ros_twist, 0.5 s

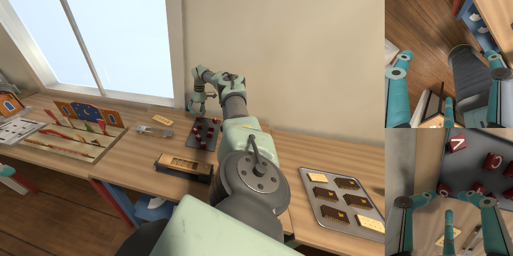R 373 -748 67, 0 0 -100, 4 100 0, 47, tips 0 -36 147, 25 15 147, -25 15 147. L 452 29 318, 0 0 -100, 0 -100 0, 142, tips 0 82 147, 71 -41 147, -71 -41 147. Base. Head -62 39. Camera 65 -79 554, 36 -68 -64, -89 -47 0

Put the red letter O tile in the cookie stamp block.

right_twist: {linear: {x: 0.000, y: 0.000, z: 0.000}, angular: {x: 0.00, y: 0.00, z: 0.00}}
right_gripper: {position: 0.041}
right_thumb: {thumb_x: 0.000, thumb_y: -0.003, thumb_z: 0.000}
right_index: {index_x: -0.010, index_y: -0.006, index_z: 0.000}
right_middle: {middle_x: 0.010, middle_y: -0.006, middle_z: 0.000}
left_twist: {linear: {x: 0.000, y: 0.000, z: 0.000}, angular: {x: 0.00, y: 0.00, z: 0.00}}
left_gripper: {position: 0.142}
left_thumb: {thumb_x: 0.000, thumb_y: 0.000, thumb_z: 0.000}
left_index: {index_x: 0.000, index_y: 0.000, index_z: 0.000}
left_middle: {middle_x: 0.000, middle_y: 0.000, middle_z: 0.000}
cmd_vel: {linear: {x: 0.000, y: 0.000}, angular: {z: 0.000}}
head: {pan: 0.00, tilt: 0.00}
